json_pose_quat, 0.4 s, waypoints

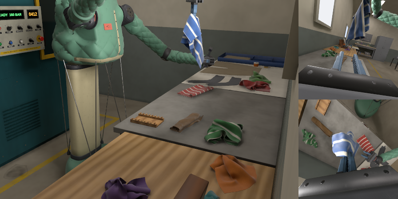R 724 13 1329, -2 3 -100, -80 60 4, 3. L 736 225 1042, 20 -96 17, -98 -20 0, 29. Base. Camera 1350 -1549 1393, -47 82 -32, 86 51 2
{"right": {"position": [0.724, 0.013, 1.329], "rotation": [0.003, 0.445, -0.895, -0.019], "gripper": 0.003}, "left": {"position": [0.736, 0.225, 1.042], "rotation": [0.483, 0.500, -0.406, 0.594], "gripper": 0.029}, "base": [0.000, 0.000, 0.000]}

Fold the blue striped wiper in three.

{"right": {"position": [0.722, 0.011, 1.336], "rotation": [0.001, 0.562, -0.827, -0.005], "gripper": 0.005}, "left": {"position": [0.738, 0.219, 1.030], "rotation": [0.498, 0.478, -0.388, 0.612]}}
